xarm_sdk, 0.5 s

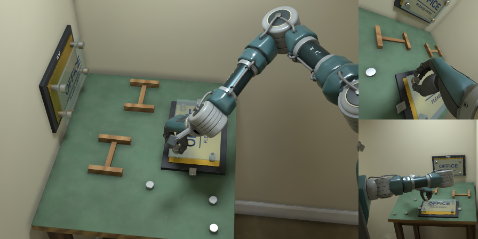R 421 -412 911, 0 0 -100, 46 -89 0, 17, tips 14 30 124, 24 63 125, 5 61 124, -10 42 56, -22 42 51. Base. Camera 597 399 1919, -15 -67 -73, -98 21 1
arm.set_servo_cartesian([420.7, -412.3, 911.4, 179.8, -0.2, 27.3])
arm.set_gripper_position(149)
arm.move_thumb(14.0, 30.1, 124.5)
arm.move_index(24.0, 62.7, 124.9)
arm.move_middle(5.3, 61.1, 124.5)
arm.move_ring(-9.7, 42.3, 56.2)
arm.move_little(-22.1, 42.2, 50.9)
base.move(0.0, 0.0, 0.0)

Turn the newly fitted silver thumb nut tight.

arm.set_servo_cartesian([421.4, -412.3, 911.6, 180.0, 0.1, 25.2])
arm.set_gripper_position(20)
arm.move_thumb(16.5, 37.1, 122.5)
arm.move_index(23.0, 59.8, 123.9)
arm.move_middle(5.2, 59.0, 123.4)
arm.move_ring(-10.7, 43.3, 55.2)
arm.move_little(-21.6, 41.4, 51.6)
base.move(0.2, -0.3, 0.0)
